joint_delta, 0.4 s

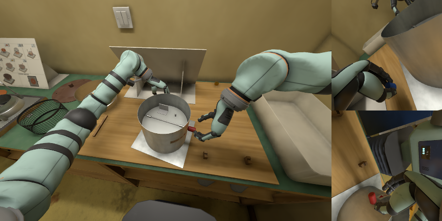R joints 114 69 -88 121 -63 68 35, 395 -59 146, 36 52 -78, -93 13 -35, 30, tips 13 18 105, 18 61 106, 3 61 106. L joints 71 36 -27 72 128 -110 -8, 575 99 85, -13 -10 -99, -7 99 -10, 11, tips 13 -27 104, 18 -50 105, 4 -50 105. Torso joints 182. Base. Head 8 36. Camera 187 12 447, 66 12 -75, 14 -99 -3

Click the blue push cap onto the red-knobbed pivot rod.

R512479473515465456624501t500500500m500500500 L475568481511579543713489t501487496i499508497m500505498 B500500500
